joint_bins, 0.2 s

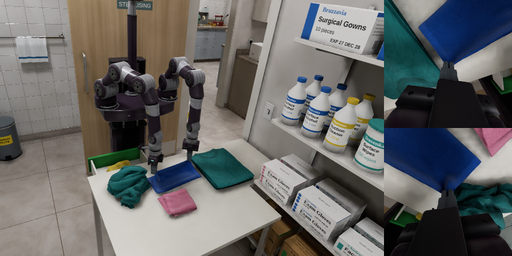R joints -26 43 41 85 -1 11 -25, 380 -35 877, 0 0 -100, 78 -63 0, 4. L joints 4 36 49 95 0 1 -43, 350 211 877, -1 0 -100, -63 -78 1, 2. Torso joints 842. Base. Camera 1437 -533 1815, -72 49 -48, 51 85 10

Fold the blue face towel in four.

128 135 131 125 127 121 128 2 127 137 130 126 126 119 132 0 129 128 128 128
